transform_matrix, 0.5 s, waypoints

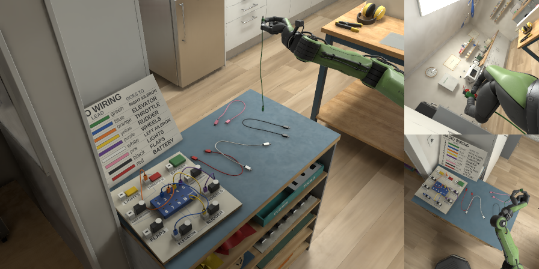R 481 -717 1343, 83 -56 1, -56 -83 -3, 2, tips 19 34 107, 19 57 108, 7 45 63, -11 42 57. Base. Camera 829 540 1941, -7 -75 -66, -99 12 -4
matrix: -0.019 -0.558 0.830 0.481 -0.018 -0.830 -0.558 -0.717 1.000 -0.025 0.006 1.343; gripper: 0.002; thumb: 0.019 0.034 0.107; index: 0.019 0.057 0.108; middle: 0.007 0.045 0.063; ring: -0.011 0.042 0.057
base: 0.000 0.000 0.000

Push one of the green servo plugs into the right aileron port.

matrix: -0.020 -0.559 0.829 0.481 -0.018 -0.829 -0.559 -0.717 1.000 -0.026 0.006 1.343; gripper: 0.000; thumb: 0.019 0.039 0.105; index: 0.019 0.053 0.106
base: 0.000 0.000 0.001
